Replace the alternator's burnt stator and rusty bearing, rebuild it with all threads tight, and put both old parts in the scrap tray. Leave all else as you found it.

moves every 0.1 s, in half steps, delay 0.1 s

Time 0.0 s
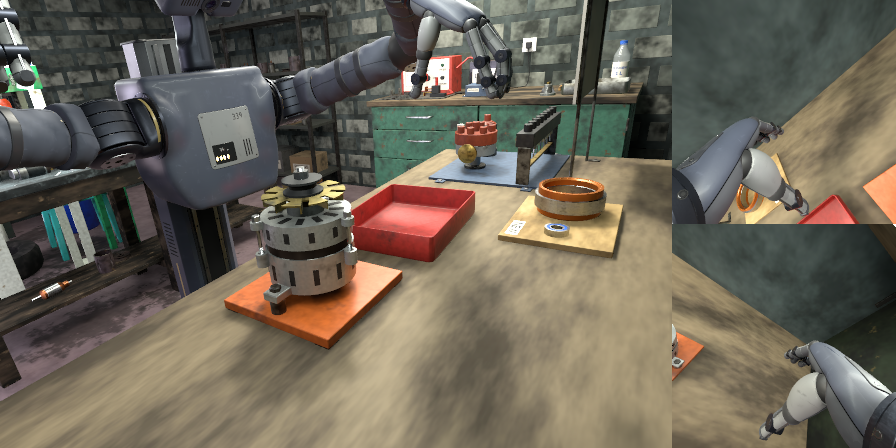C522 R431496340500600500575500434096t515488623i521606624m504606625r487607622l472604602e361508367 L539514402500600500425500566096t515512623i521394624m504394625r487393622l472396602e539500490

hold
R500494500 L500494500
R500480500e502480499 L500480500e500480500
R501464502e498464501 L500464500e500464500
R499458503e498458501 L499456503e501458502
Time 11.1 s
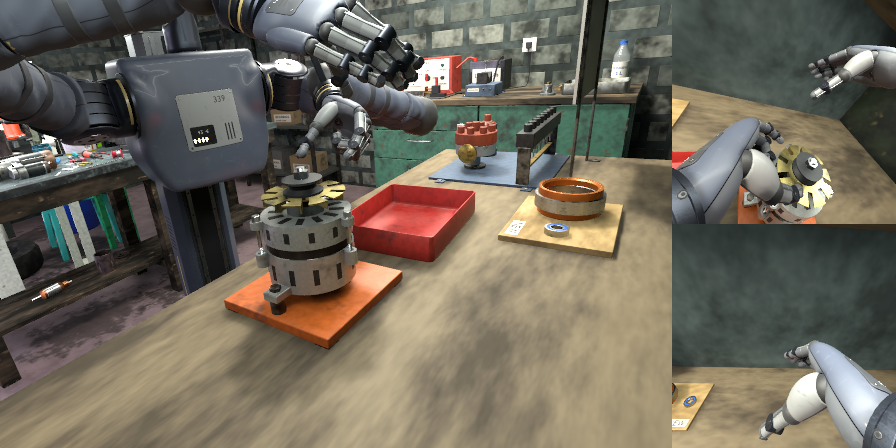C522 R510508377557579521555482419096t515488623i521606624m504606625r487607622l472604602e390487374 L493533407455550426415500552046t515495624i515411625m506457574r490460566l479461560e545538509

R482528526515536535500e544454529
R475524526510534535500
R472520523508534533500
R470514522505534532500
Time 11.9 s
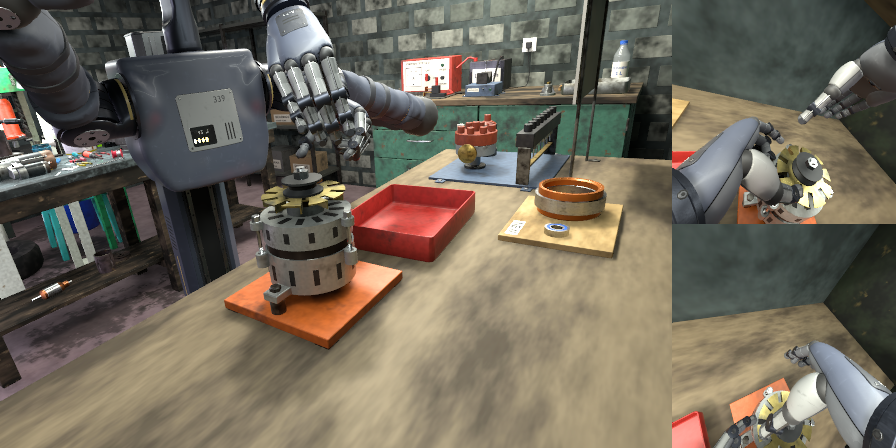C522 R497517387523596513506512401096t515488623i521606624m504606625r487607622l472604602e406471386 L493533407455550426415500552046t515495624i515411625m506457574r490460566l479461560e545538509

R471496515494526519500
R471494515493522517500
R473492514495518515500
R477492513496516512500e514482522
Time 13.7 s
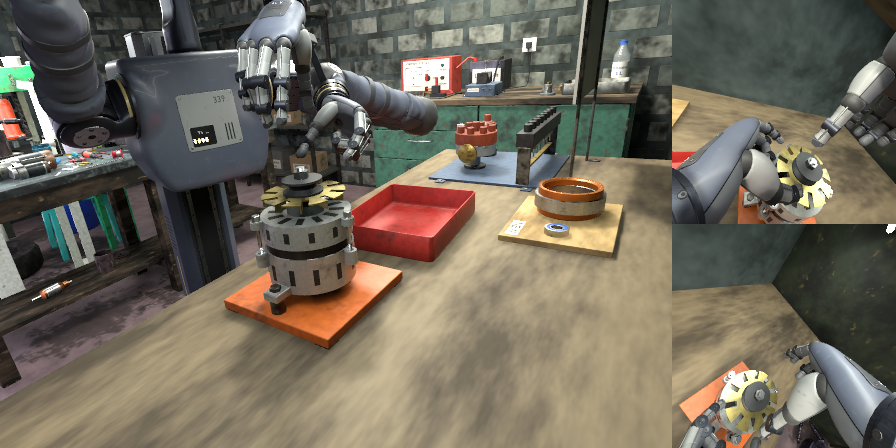C522 R484514392500600500472500404096t515488623i523605624m505606625r487564614l474578609e414463396 L493533407455550426415500552046t515495624i515411625m506457574r490460566l479461560e545538509

Rl502488465
Rl500500484
Rl500501495
R500502500t500508501i500489501m500492500
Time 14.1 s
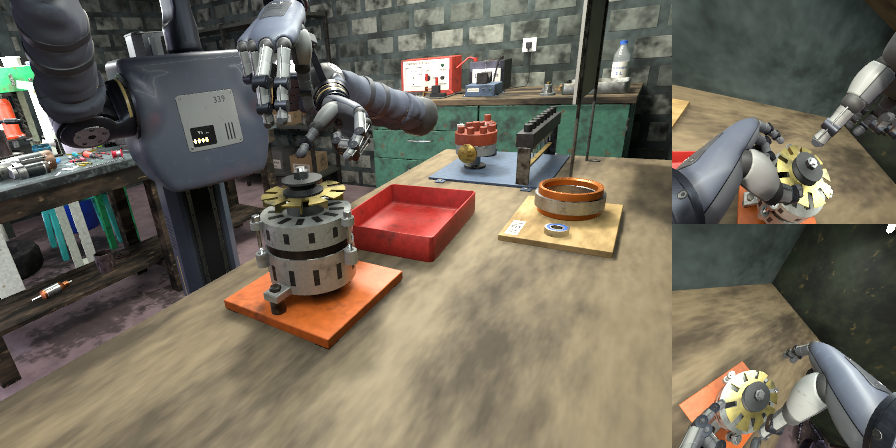C522 R484514392500600500472500404096t515488623i523606624m506606625r490540567l479538563e414463396 L493533407455550426415500552046t515495624i515411625m506457574r490460566l479461560e545538509

R500504500t500512501i500485501m500488500e500492506
R500506500t500513501i501487500m500488500e500488511
R501506502t500512500i501489500m500488500e500488511
R498508501t500513500i500488500m500488500e500494506
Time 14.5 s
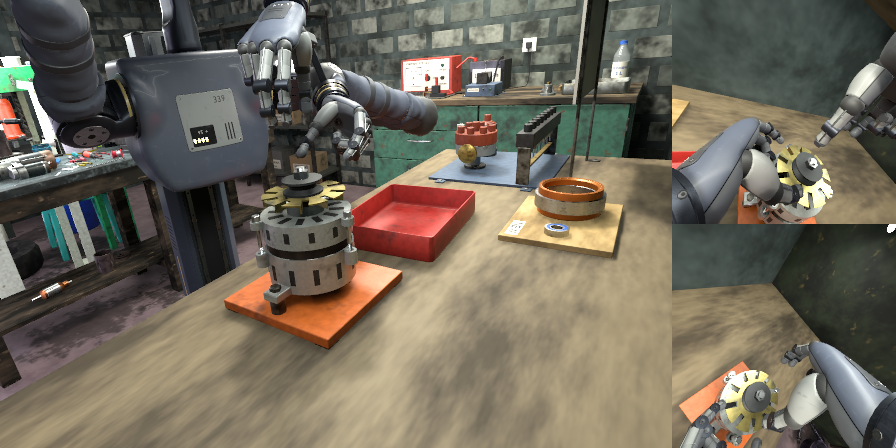C522 R484515392500600500472500404079t515499624i523591625m506595625r490540567l478539560e414462397 L493533407455550426415500552046t515495624i515411625m506457574r490460566l479461560e545538509

R500508500t500512500i500488500m500488500
R500508500t500512500i500488500m500488500
R500508500t500510500i500490500m500488500
R500508500t500509500i500495500m500490500
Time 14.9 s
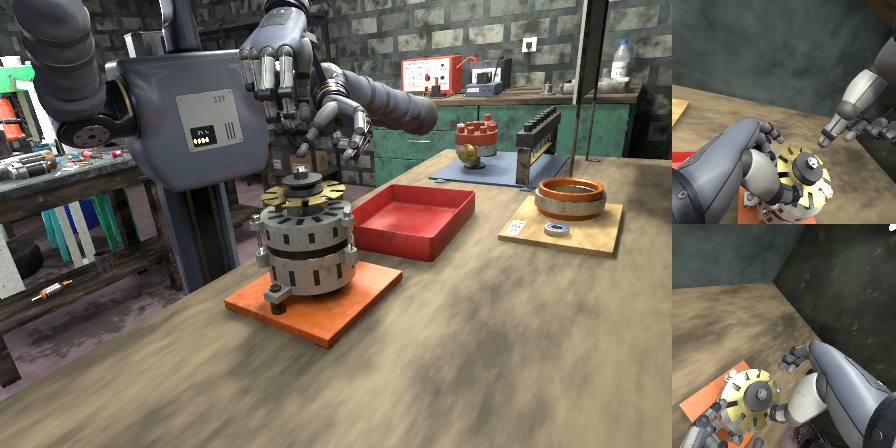C522 R484517392500600500472500404049t515514624i524576625m506580625r490540567l478539560e414461398 L493533407455550426415500552046t515495624i515411625m506457574r490460566l479461560e545538509

R500508500t500502500i500497500m500495500
R498508501t500503500m500497500
R498508501t500504499i500497499m500497499r500500499l501500499
R500506500t501519496i499490498m500490497r500500498l501500498
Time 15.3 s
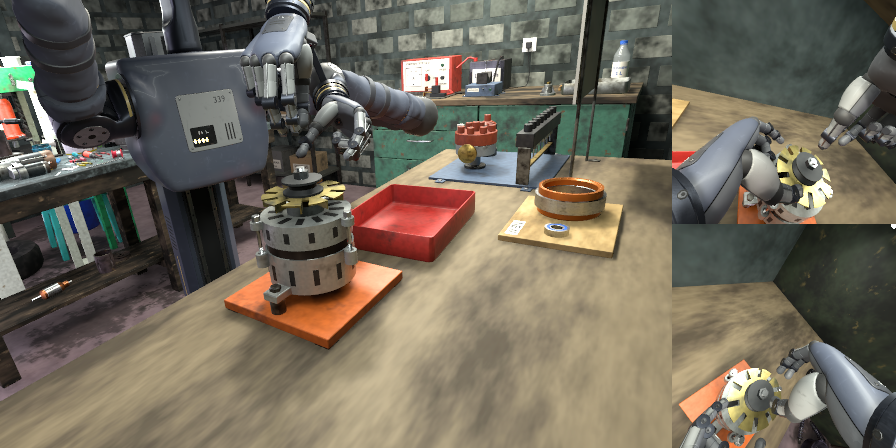C522 R484519393500600500472500404034t515521624i524570625m506570625r490540567l478539560e414462397 L493533407455550426415500552046t515495624i515411625m506457574r490460566l479461560e545538509

R500506500t500505499i500497499m500498499r500500499l500500499
R500508500t500496501i500503501m500503501r500500501
R500508500l500500501
R500508500
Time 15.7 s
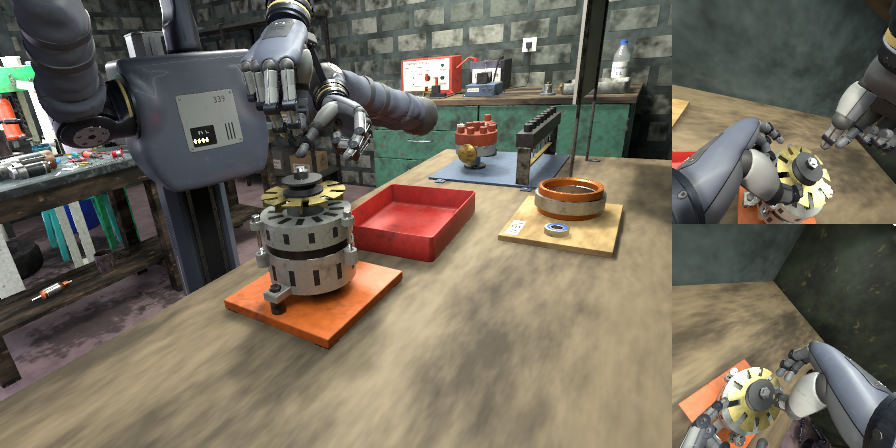C522 R484520393500600500472500404022t515529623i524566625m506567624r490540565l479539559e414463397 L493533407455550426415500552046t515495624i515411625m506457574r490460566l479461560e545538509

R500508500
R500508500
R500506500
R498506501
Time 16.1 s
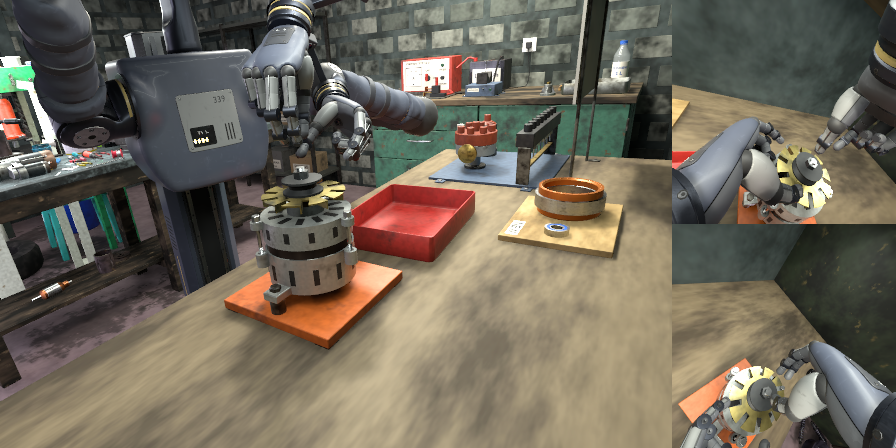C522 R484522392500600500472500404030t515524624i524569625m506569625r490540566l479539560e414464396 L493533407455550426415500552046t515495624i515411625m506457574r490460566l479461560e545538509

R498508501
R500508500
R500508500
R500508500
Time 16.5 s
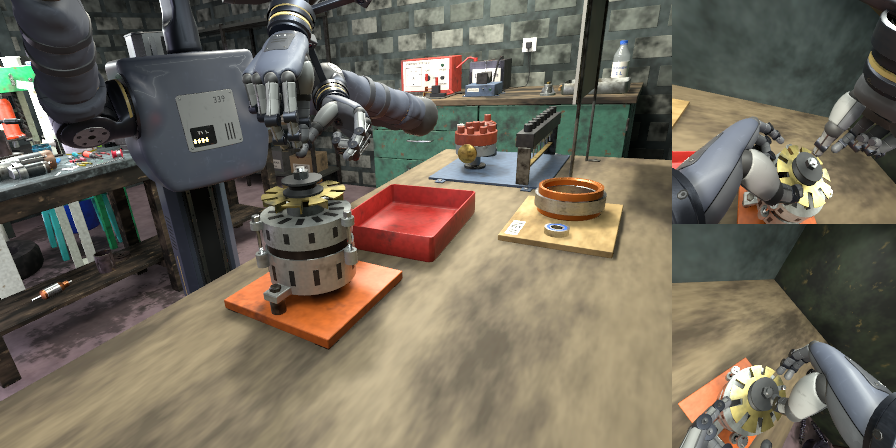C522 R484524392500600500472500404030t515524624i524569625m506569625r490540566l479539560e415464396 L493533407455550426415500552046t515495624i515411625m506457574r490460566l479461560e545538509

R500508500
R500506500
hold
hold
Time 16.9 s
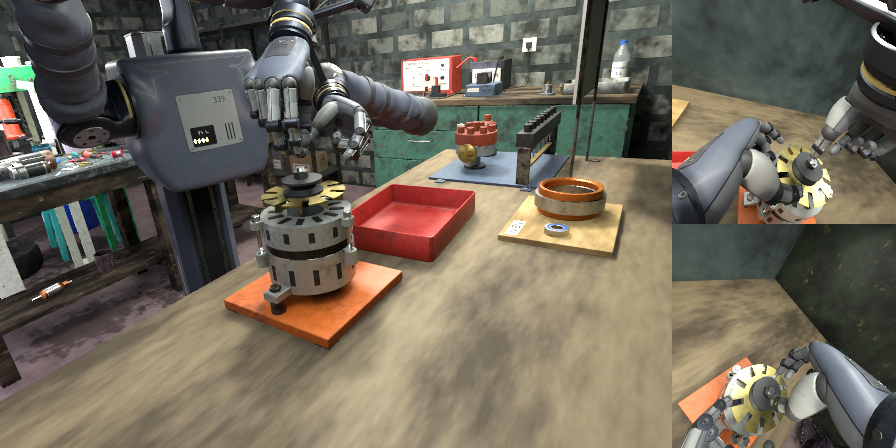C522 R484525392500600500472500404030t515524624i524569625m506569625r490540566l479539560e415465395 L493533407455550426415500552046t515495624i515411625m506457574r490460566l479461560e545538509

hold
R499518503t500504500i500498500m500499500r500500499 L491508488t500499500i500501500
R498534505t501512498i499494499m500495499r500501498l500500498 L480518475
R497540503t500505499i500497499m500497499r500500499l500500499 L478524468e487516464
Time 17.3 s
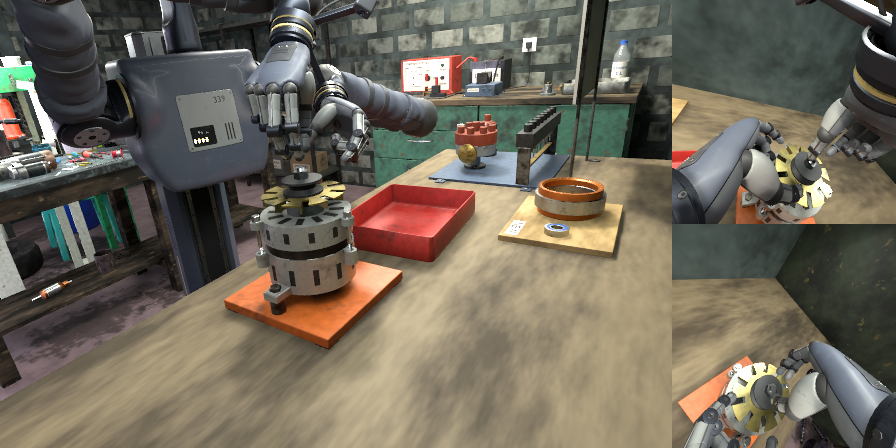C522 R484528393500600500472500404027t515526624i524568625m506568625r490540566l479539560e415465395 L492534405455550426415500552045t515495624i515412625m506457574r490460566l479461560e545539508

R498538501t500497500i500501500m500501500r500500501l500500501 L478522468e488514466
R499522503m500502501l500500501 L479520471e486514467
L481518477e485516471
L488512485e492510484
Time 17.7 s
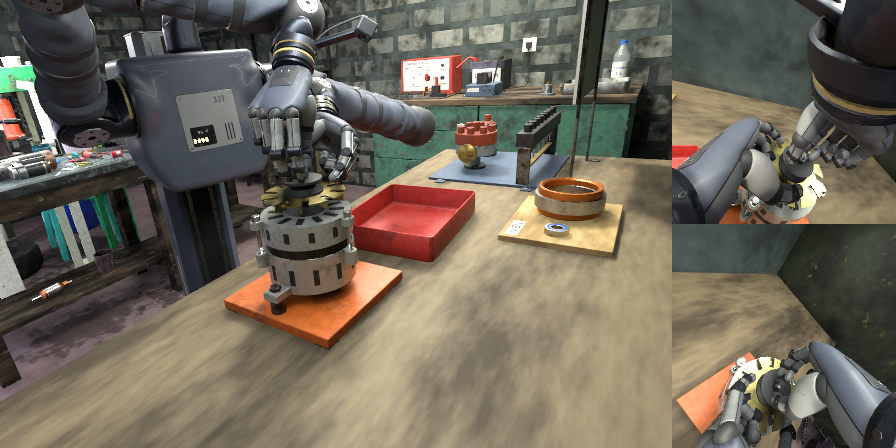C522 R484534393500600500472500404026t515527624i523567625m506568625r490540566l478539560e417468394 L487539398455550426415500552045t515494624i515412625m506457574r490460566l479461560e542542500

R500500500
hold
Lt500496500i500506500
Lt500495500
Lt500495500i500506500
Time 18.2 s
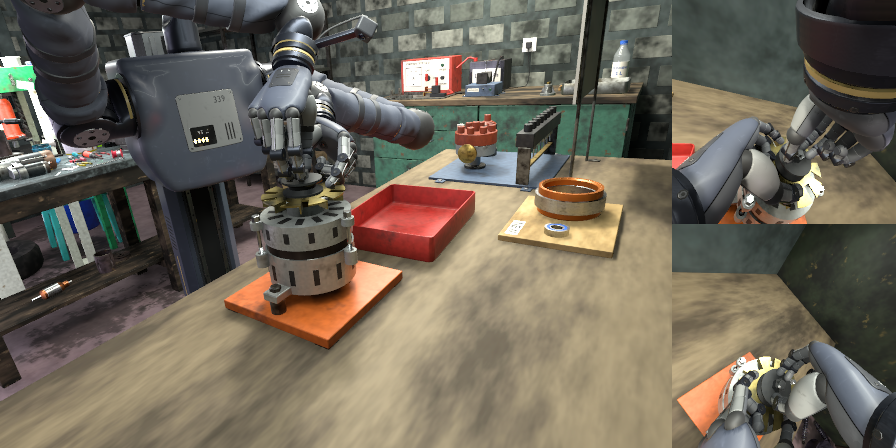C522 R484534393500600500472500404027t515526624i523567625m506568625r490540566l478539560e417468394 L486540397455550426415500552043t515493624i515414625m506457574r490460566l479461560e541543498

Lt500496500i500506500
Lt500496500i500505500
Lt500496500i500500501
Lt500496500i500499500
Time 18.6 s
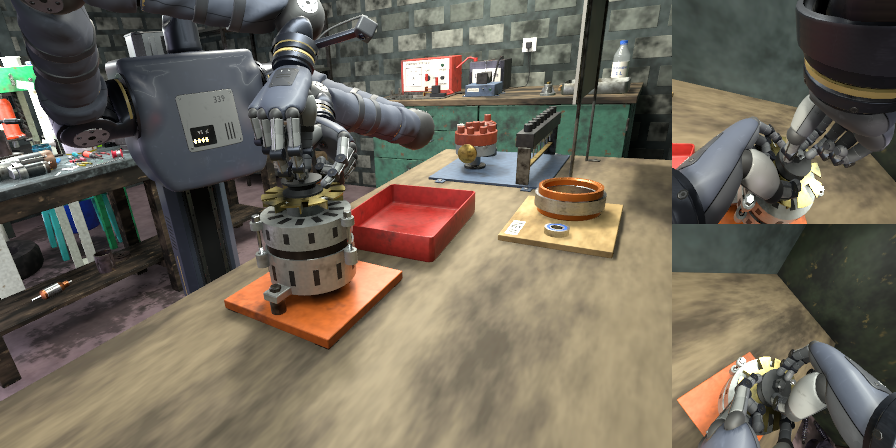C522 R484534393500600500472500404027t515526624i523567625m506568625r490540566l478539560e417468394 L486540397455550426415500552034t515488624i515420625m506457574r490460566l479461560e541543498

Lt500496500
Lt500496500
Li501505500r500500499
Lt501487498i501515498m500500497r500500497l500500498
Lt502477496i502524496
Lt502475494i502525495m500500497r500500497l501500497
Lt502473493i503526494m500500497r500500497
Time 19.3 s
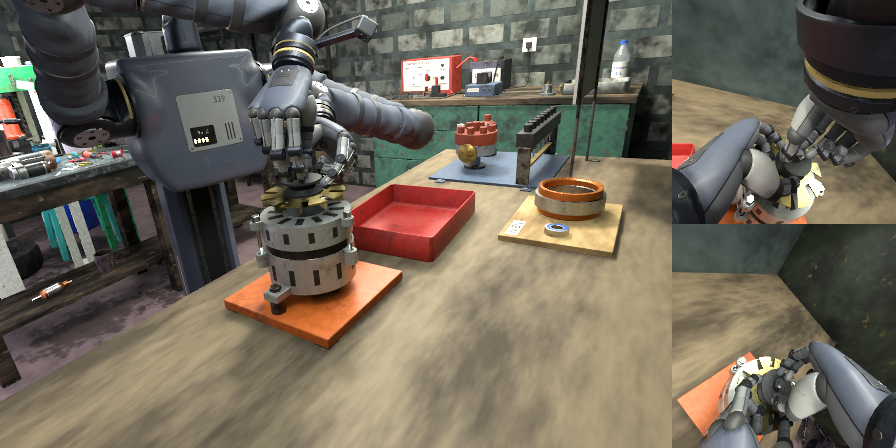C522 R484534393500600500472500404027t515526624i523567625m506568625r490540566l478539560e417468394 L486540397455550426415500552029t515483624i515422625m506456572r490460564l479461558e541543498

Lm500500497r500500497l501499498
Lm500500497r500500497l500500498
Lt502474494i503527494m500500497r500500497l500500498
Rt500503500i500497500m500496500
Rt500504500i500496500m500495500 Lm500500497r500499497l500499498
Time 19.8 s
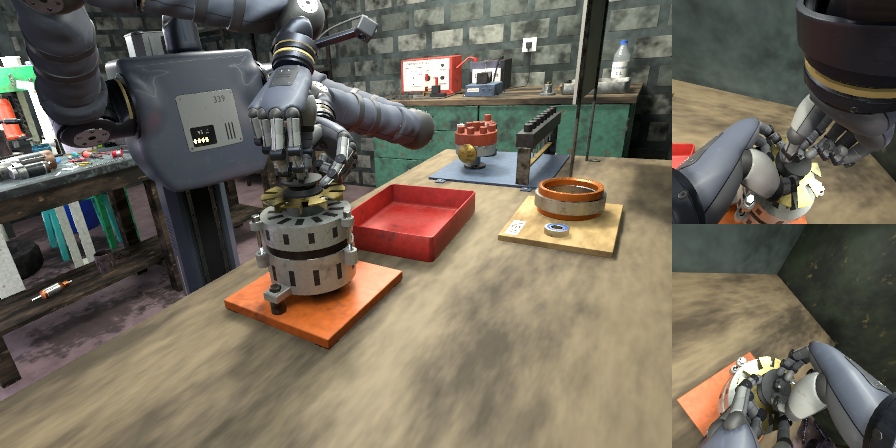C522 R484534393500600500472500404027t515526624i523567625m506568625r490540566l478539560e417468394 L486540397455550426415500552028t515482624i514422625m506456567r490460560l479460554e541543498

Ri500496500m500495500
Rt500503500i500496500m500495500
Rt500503500i500496500m500495500 Li504526494m500499498r499499499l500499498
Ri500495500m500495500
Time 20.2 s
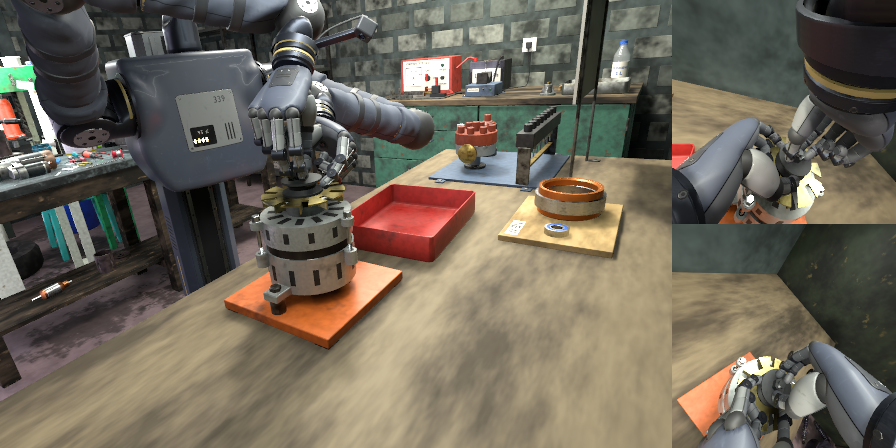C522 R484534393500600500472500404018t515530624i523563625m506562625r490540566l478539560e417468394 L486540397455550426415500552028t515482624i514422625m506456564r491459557l479459552e541543498

Rt499498500i500495500m500500499
Rt500504499i500498499m500497498 Lr500499499
Rt501515496i499495498m500492497r500500497l501500498
Rt502519494i499493497m500490496
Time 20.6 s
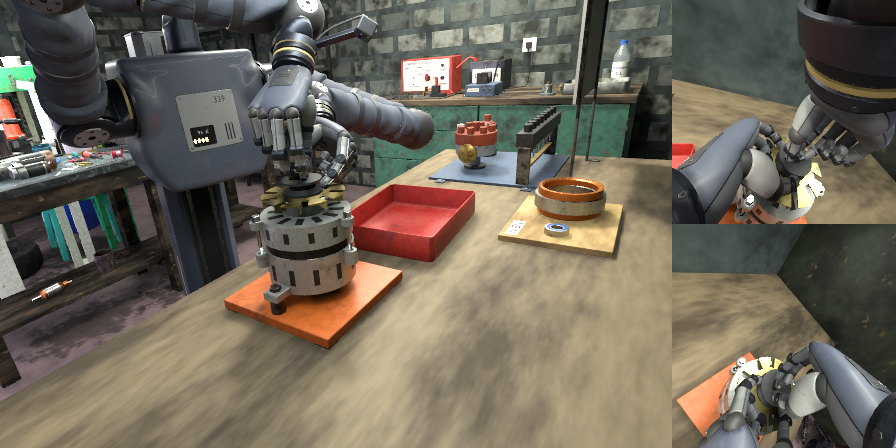C522 R484534393500600500472500404014t515530624i524559625m506560625r490540566l478539559e417468394 L486540397455550426415500552029t515482624i515422625m506455563r490458556l478458551e541543498

R499500503500494500500r500500497l501500497
R500500500500458500500i498492498m499490496r500500497e470492487
R500500500500420500500t500516495i498492497r500500497l501500497
R498498501500402500500t499517495i498491497m499490496r500500497
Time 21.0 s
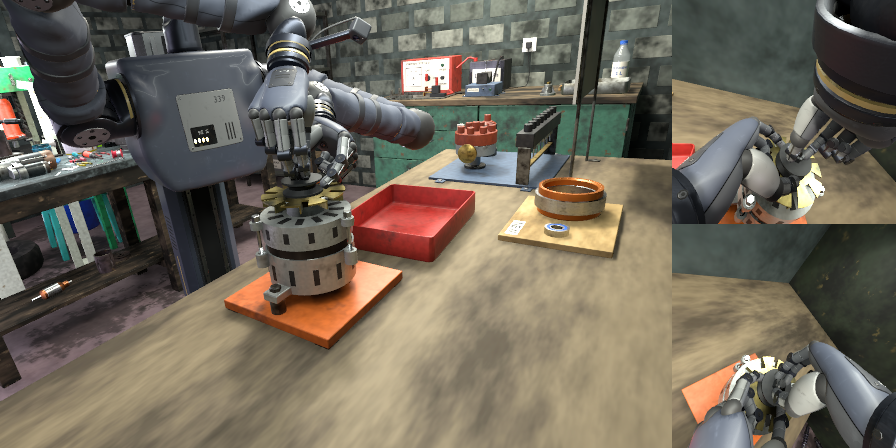C522 R484534393500600500493500400012t518532624i524559625m506559625r491540562l479539556e414467393 L486540397455550426415500552029t515482624i515422625m506455563r490458556l478458551e541543498

R500500500500398500500t497519494r500500497l500500498e415518454
R500500500500398500500t495521492i498488495m500490495r500500497l500500498
R501500502502398499500t495524490i498486494e416540456
R501500504502400499500t497523491i498484494m500493497r499501498l500501498
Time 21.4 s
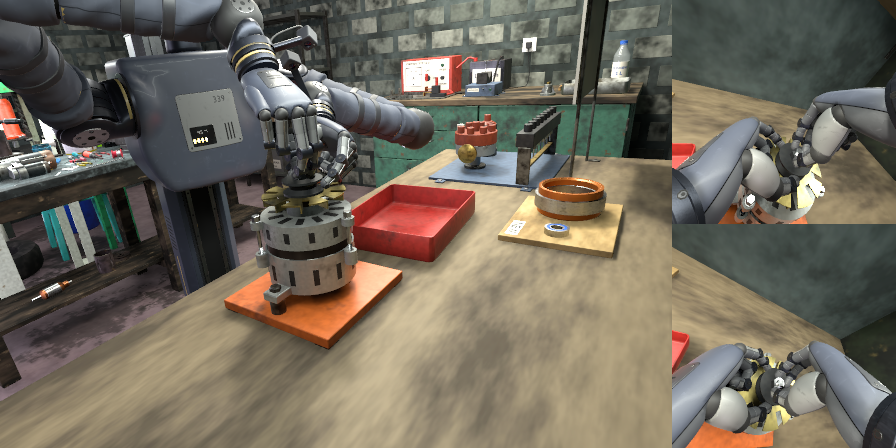C522 R483535393499600500564500423010t519533624i524562626m505555624r491540559l479539553e396471383 L486540397455550426415500552029t515482624i514422625m506455563r490458556l478458551e541543498

R501498504501402497500t495522491m500495497
R503498503502406499500t492521492i497483494
R503498503500412500500m501497498r500502499l500501499
R504498505502412499500e499576475
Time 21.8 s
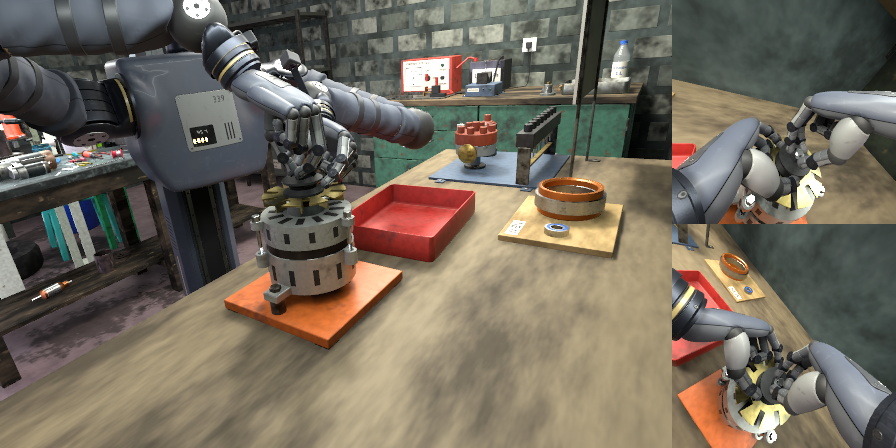C522 R483534393499600499599500483006t522535623i525562626m505552622r490541557l479540552e383483375 L486540397455550426414500552029t515483624i514422625m506455563r490458556l478458551e541543498

R504498505502410499500t491520491m501498499l500501499e522604473
R501500504503406501500e540600481
R500500506503402503500
R501500508503414503500t491521491m501498499r500501499
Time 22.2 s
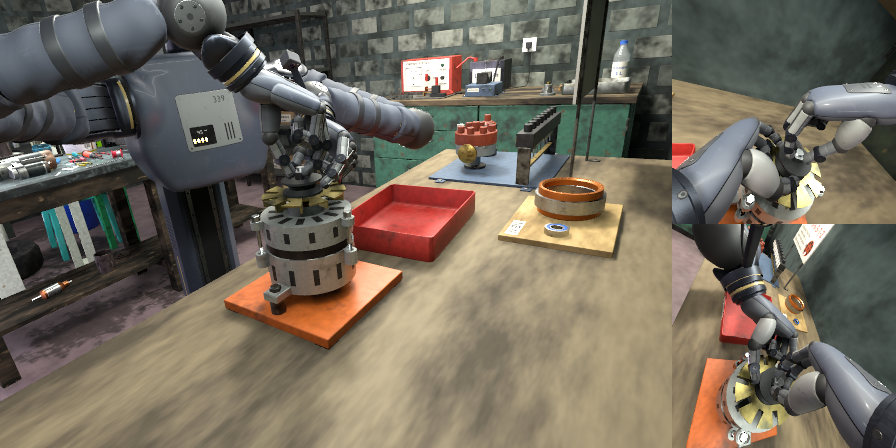C522 R484534392501600498587500549008t520535623i526562626m505553623r490542556l478541551e386501370 L486540397455550426415500552029t514483624i514422625m506455563r490458556l478458551e541543498

R501500508504450501500
R498500507
hold
hold
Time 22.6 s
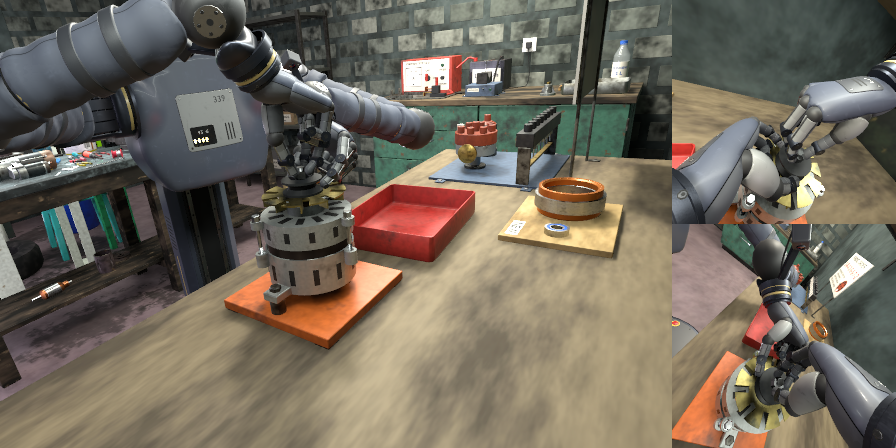C522 R484534393502600500568499574008t517535623i526561626m505554623r490543556l478542550e394506371 L486540397455550426415500552029t514483624i514422625m506455563r490458556l478458551e541543498

Rt496513496i497489497m500498500 Lt501483497i502516498
Rt500502500i499498500m500499500 Lt500497500i500503500
Rt501499500i500501500m500501500 Lt500501500i500499500
Rt501498500i500503500m500503500 Lt500502500i500498500
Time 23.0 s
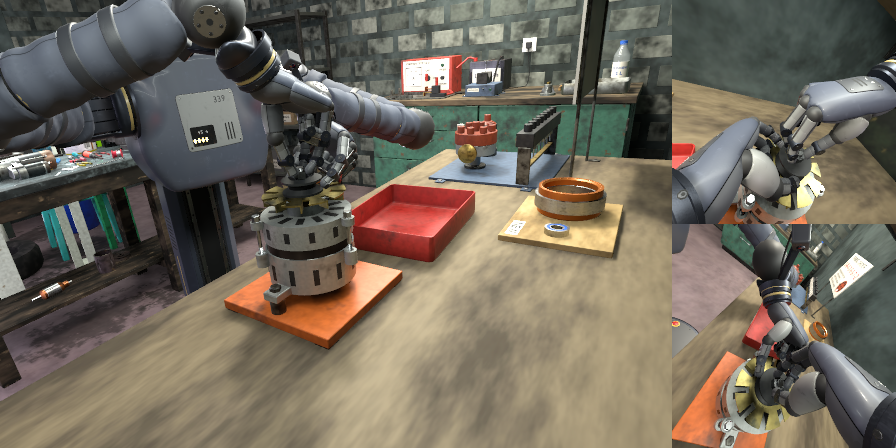C522 R484534393502600500568499574010t517533624i526562626m505554624r490543556l478542550e394506371 L486540397455550426415500552031t514484625i514421625m506455563r490458556l478458551e541543498

Rt500498499i500504499m500504500 Lt500503500i500497500
Rt500495500i499506500m500510501r500499501l500499501 Lt500507500i500494500m500500502r500501502l500501501
Rt499494500i499505500m501512501r500499502l500499503 Lt501510500i501492500m500501506r500503504
Rt498496501i498502500m501512502r500499505l501498506 Lt501507500i501495500r500502507l500501504
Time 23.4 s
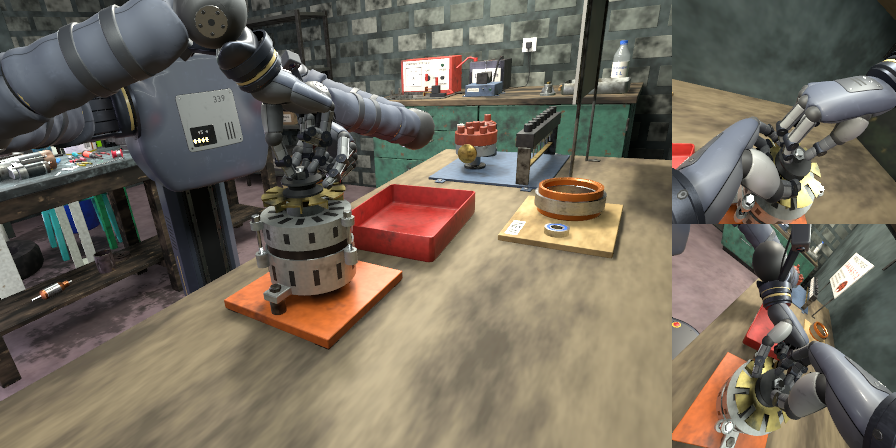C522 R484534393501600500568499574021t517528624i526567626m505562624r490542556l478541551e394506371 L486540397455550426415500552039t514490625i514416625m506456564r490458557l478459551e541543498

Rm501505501r500499504 Lt500503500m500500506
Rt499500500m501500500r500499506 Lm500500506r500500505l501501506
R500500500499516503500m500498500r500499505l500500502 L505496507t500499500r500500505
R500500500499556503500r500499504l500500502e461474497 L513484523r500500506l501501504
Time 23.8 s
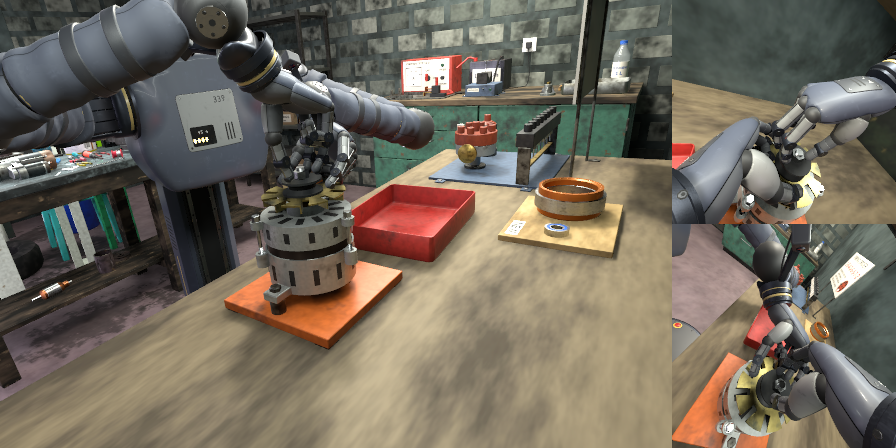C522 R484534394500600500569500573028t515526624i524568626m506569625r490541563l479539557e394506371 L486540397455550426415500552045t515495625i515413625m506456573r490460564l479460557e541543498

R498498501500586500500 L522474537r500499503
R496498501499594498500l500500502 L528468543r500499499l500500501
R501498502499594498500 L531470540501502497500r500500498
R503500501502592499500 L532476531507506491500
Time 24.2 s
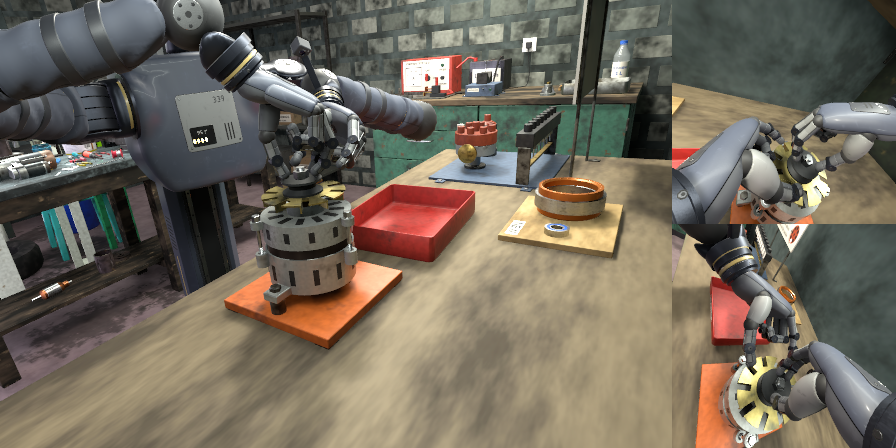C522 R483534393500600499598501519027t516526624i524568626m506568625r490540565l478539559e385500370 L491534405455550426415500552045t515494625i515413625m506456574r490459567l479461560e544540505

R503500501502592499500 L532478525514510484500e519450536
R500500500500596500500 L531478521518514479500e517444530
R500498500500600500500 L531480521520516478500e515446529
R501498502500602500500 L533480520522516477500
